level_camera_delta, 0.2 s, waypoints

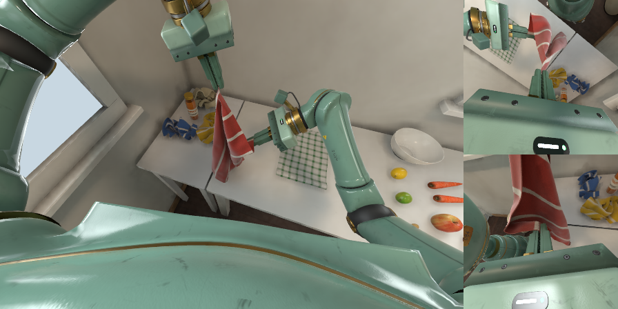R 59 386 266, -79 61 -5, -2 5 100, 2. L -32 218 313, 24 97 3, -97 24 -1, 2. Base. Head 8 60. Camera 686, 0 87 50, 100 0 0

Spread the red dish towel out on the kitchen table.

R510485496500505491498 L492503499495484499498 B500500500
